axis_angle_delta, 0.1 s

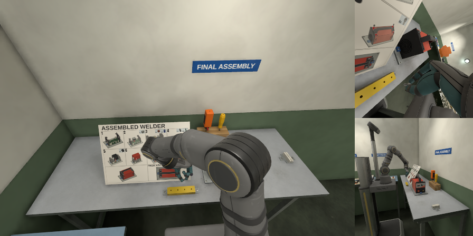R 330 103 133, -32 -8 -94, 26 -97 0, 2, tips 12 28 105, 13 47 105, 5 37 61. Base. Camera 24 154 716, 77 -5 -64, -7 -100 0

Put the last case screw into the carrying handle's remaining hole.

position: 0.5 -5.5 3.2; rotation: -0.05 0.02 -1.00 11.5; gripper: 0.0; thumb: 0.0 0.1 -0.1; index: 0.0 -0.1 0.0; middle: 0.0 0.0 0.0
base: 0.0 0.0 0.0
